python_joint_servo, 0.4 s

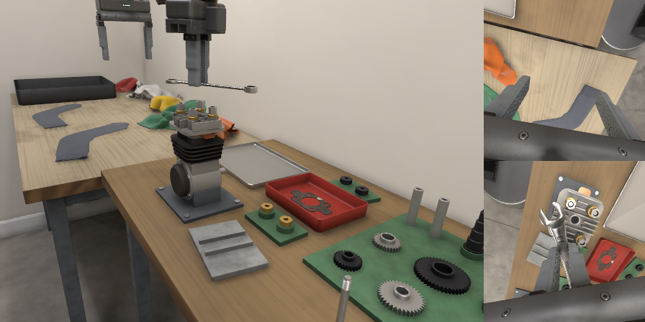R joints 120 4 -112 105 -63 25 -115, 467 -35 252, -1 0 -100, 81 59 0, 13. L joints 133 39 -126 130 -65 21 -92, 419 281 266, 0 1 -100, -100 -6 0, 90. Torso joints 767. Base. Camera 235 -590 339, 47 80 -37, 87 -49 3
right.servo_j([2.096, 0.075, -1.950, 1.827, -1.106, 0.429, -2.015])
right.gripper.move(0.013)
left.servo_j([2.317, 0.687, -2.192, 2.266, -1.140, 0.358, -1.602])
left.gripper.move(0.090)
torso.move(0.767)
base.move(0.000, 0.000, 0.000)

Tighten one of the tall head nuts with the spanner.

right.servo_j([2.062, 0.056, -2.139, 1.533, -1.046, 0.506, -2.574])
right.gripper.move(0.000)
left.servo_j([2.316, 0.686, -2.193, 2.265, -1.140, 0.359, -1.603])
